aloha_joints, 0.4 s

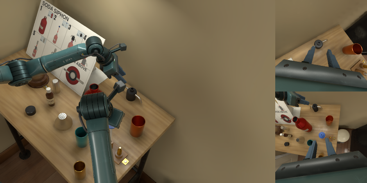R joints 73 22 -56 105 -115 95 33, 493 -14 1125, 36 32 -88, 62 -78 -3, 28. L joints 52 22 -25 66 -138 75 -10, 685 228 991, 53 -25 -81, -41 -91 1, 40. Torso joints 460. Base. Camera 274 -410 1792, 41 51 -76, 86 -50 13
[0.916, 0.376, -0.444, 1.160, -2.404, 1.304, -0.181, 0.36, 1.269, 0.385, -0.971, 1.835, -2.015, 1.663, 0.568, 0.26, 0.460, 0.000, 0.000, 0.000]

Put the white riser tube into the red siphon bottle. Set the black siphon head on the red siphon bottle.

[0.958, 0.318, -0.477, 0.948, -2.425, 1.175, -0.244, 0.36, 1.269, 0.311, -1.044, 1.735, -2.069, 1.656, 0.571, 0.26, 0.460, 0.000, 0.000, 0.000]
